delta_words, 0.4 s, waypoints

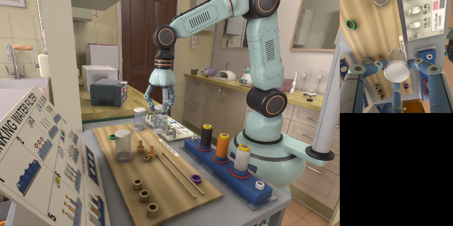R -21 211 689, 0 100 0, 97 0 -23, 48, tips 0 -31 146, 29 18 146, -26 16 146. Base. Camera 382, 2 31 95, 100 -6 0

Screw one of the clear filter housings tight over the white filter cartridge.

R right 47 up 60 near 34 ccw 14 close 15t500523490i471482484m528483485 B500500500
